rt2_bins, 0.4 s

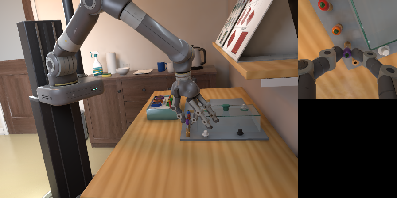R 637 214 68, -2 9 -100, 100 7 -2, 13, tips 0 -20 176, 30 112 167, 0 17 178, -30 112 167. Base. Camera 1184 -564 422, -67 69 -26, 73 68 -9

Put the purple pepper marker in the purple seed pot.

0 100 128 153 128 129 119 255 128 128 128 128 128 128 128 128 128 128 130 127 128 128 128
